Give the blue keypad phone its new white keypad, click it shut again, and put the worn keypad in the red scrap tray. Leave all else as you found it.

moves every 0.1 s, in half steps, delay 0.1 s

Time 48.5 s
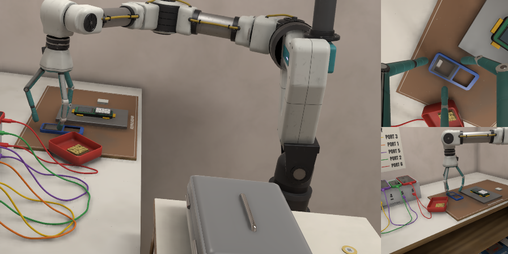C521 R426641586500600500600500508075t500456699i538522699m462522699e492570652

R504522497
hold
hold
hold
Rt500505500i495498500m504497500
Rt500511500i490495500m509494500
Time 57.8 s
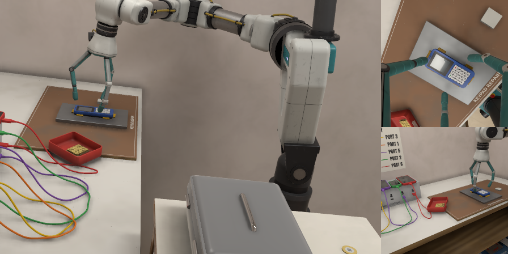C521 R446633619489599499599511508095t500455699i549530699m450529699e512568690

R491450495502500488500i495496500
R491452497502500488500e482470475
R491454497500500490500
R493458497
R498472498
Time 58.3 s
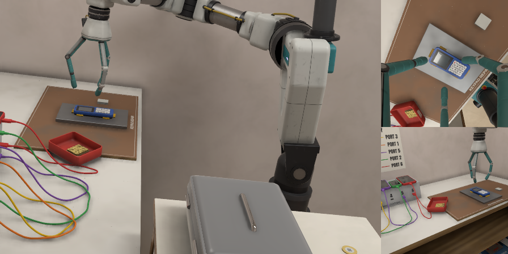C521 R445623619498600500600502508079t500455699i540523699m460523699e509562685

R500484498
hold
hold
hold
hold
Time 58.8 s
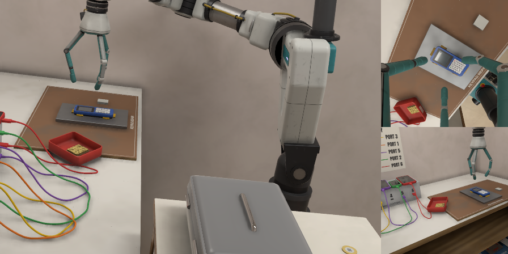C521 R444620619499600500600501508079t500455699i540523699m460523699e508560684

hold
hold
hold
hold
hold
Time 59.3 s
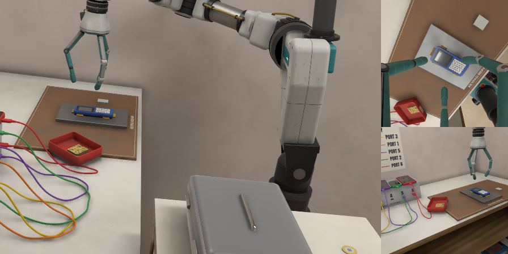C521 R444620619499600500600501508079t500455699i540523699m460523699e508560684

done
